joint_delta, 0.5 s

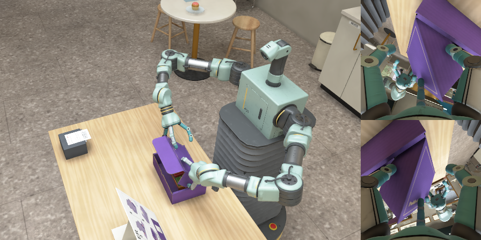R joints 89 49 -94 112 -80 57 98, 452 -75 945, -3 70 -72, -47 62 63, 112, tips 0 -64 147, 56 32 147, -55 32 147. L joints 98 47 -106 102 -63 62 72, 466 103 947, -14 -69 -71, 55 54 -63, 112, tips 0 64 147, 56 -32 146, -55 -32 147. Torso joints 317. Base. Camera 1008 936 2127, -36 -65 -67, -89 45 4

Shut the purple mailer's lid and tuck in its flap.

R517535507536506516504498t500502500i500500500m501497500 L500499500500500500501498t500498500i500500500m501502500 B500500500
